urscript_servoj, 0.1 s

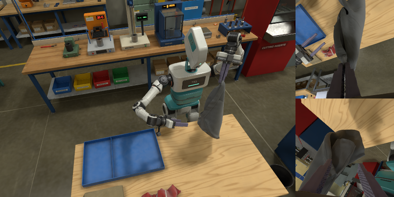R joints 63 56 -32 81 -52 98 -89, 470 -233 356, -4 87 -48, -85 -28 -44, 65. L joints 140 5 -67 46 105 -108 -147, 450 -1 660, 42 -35 -84, 43 89 -15, 4. Torso joints 397. Base. Camera 1170 -635 1386, -69 16 -70, 27 96 -4
servoj([1.1050, 0.9761, -0.5618, 1.4167, -0.9072, 1.7079, -1.5509]) # right
rq_move(126) # right
servoj([2.4381, 0.0949, -1.1689, 0.7989, 1.8342, -1.8860, -2.5604]) # left
rq_move(247) # left
set_torso([0.397])
set_base([0.000, 0.000, 0.0000])

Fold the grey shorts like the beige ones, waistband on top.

servoj([1.1330, 0.9531, -0.5918, 1.3584, -0.8904, 1.7383, -1.4506]) # right
servoj([2.4420, 0.0860, -1.1618, 0.7929, 1.8358, -1.8934, -2.5936]) # left
rq_move(249) # left
